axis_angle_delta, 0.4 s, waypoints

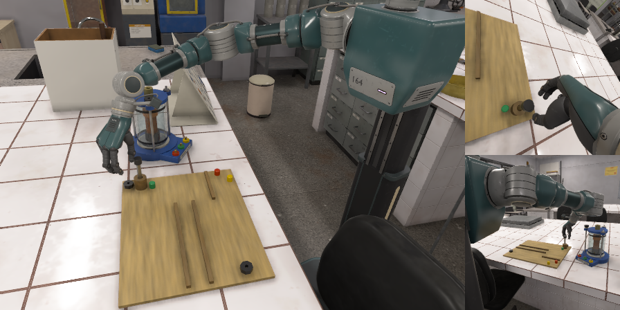R 655 -297 95, -12 -3 -99, 81 57 -11, 41, tips 15 19 125, 24 75 125, 7 74 125, -10 40 66, -22 39 60. Base. Camera 785 511 644, -43 -72 -55, -87 49 4

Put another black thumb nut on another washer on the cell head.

position: 0.0 0.0 -6.6; rotation: -0.57 -0.21 -0.79 0.6; gripper: 4.0; thumb: 0.0 -0.1 0.0; index: 0.0 0.0 0.0; ring: 0.0 0.1 0.0; little: 0.0 0.0 0.0
base: 0.0 0.0 0.0
